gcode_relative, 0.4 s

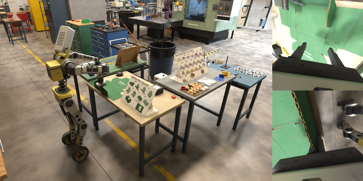R 382 -105 25, 4 8 -100, -100 -3 -4, 3. L 514 86 133, 8 -46 -88, 0 88 -47, 74. Base. Camera -506 -1920 1120, 54 69 -48, 79 -61 0

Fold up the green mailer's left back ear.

T1 G91 G1 X-2.9 Y-1.0 Z36.3 A5.2 B-12.8 C-1.6 S0.0
T2 G91 G1 X49.5 Y29.4 Z-24.9 A2.2 B-4.6 C0.4 S110.0
